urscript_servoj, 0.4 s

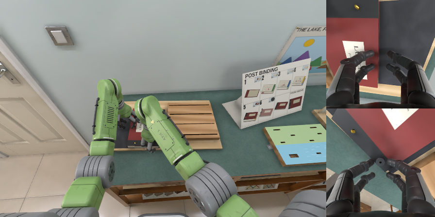R joints -33 -11 85 24 134 127 -152, 446 32 55, -5 -5 -100, 76 -65 0, 28, tips 19 -22 146, 18 22 147, -18 21 146, -18 -22 147. L joints 0 11 41 58 134 140 36, 567 169 49, 0 -13 -99, 3 99 -13, 28, tips 18 22 146, 18 -23 147, -18 -22 147, -18 21 147. Torso joints 689. Base. Camera 109 -1 731, 63 -2 -78, -2 -100 0
servoj([-0.5701, -0.1922, 1.4838, 0.4213, 2.3348, 2.2218, -2.6558]) # right
rq_move(198) # right
set_thumb([0.019, -0.022, 0.146]) # right
set_index([0.018, 0.022, 0.147]) # right
set_middle([-0.018, 0.021, 0.146]) # right
set_ring([-0.018, -0.022, 0.147]) # right
servoj([0.0062, 0.1886, 0.7088, 1.0064, 2.3313, 2.4478, 0.6308]) # left
rq_move(198) # left
set_thumb([0.018, 0.022, 0.146]) # left
set_index([0.018, -0.023, 0.147]) # left
set_middle([-0.018, -0.022, 0.147]) # left
set_ring([-0.018, 0.021, 0.147]) # left
set_torso([0.689])
set_base([0.000, 0.000, 0.0000])

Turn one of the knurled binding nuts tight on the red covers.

servoj([-0.5727, -0.1895, 1.4758, 0.4216, 2.3384, 2.2154, -2.6571]) # right
rq_move(204) # right
set_thumb([0.019, -0.020, 0.146]) # right
set_index([0.018, 0.020, 0.146]) # right
set_middle([-0.018, 0.019, 0.146]) # right
set_ring([-0.018, -0.019, 0.147]) # right
servoj([0.0063, 0.1883, 0.7059, 1.0061, 2.3310, 2.4432, 0.6315]) # left
rq_move(203) # left
set_index([0.018, -0.020, 0.147]) # left
set_ring([-0.018, 0.022, 0.147]) # left
set_base([0.000, 0.000, 0.0001])
